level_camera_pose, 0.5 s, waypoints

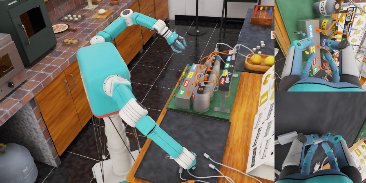R 131 1108 893, 16 80 58, 83 -42 36, 16, tips 0 -15 123, 14 0 124, 0 14 123, -17 0 124. L 207 900 1663, 68 69 -25, 72 -55 43, 36, tips 0 25 123, 25 0 123, 0 -25 123, -25 0 123. Base. Camera 1138, -7 59 80, 99 11 0
R533777473516580558583458536016t500500500i500500500m500500500r500500500 L552725666568569475572445543036t500500500i500500500m500500500r500500500 B500500500

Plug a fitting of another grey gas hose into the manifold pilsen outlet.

R533778474516580558583457536000t500531472i462500462m500462462r542500456
